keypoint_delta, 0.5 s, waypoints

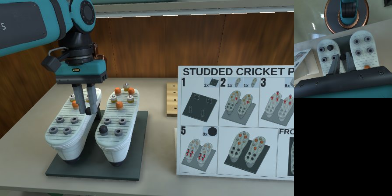R -165 286 392, 1 98 -22, -99 3 9, 19. Base. Camera 478, -3 55 83, 100 5 0

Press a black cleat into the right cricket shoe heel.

R446506470482501505502499503 B500500500
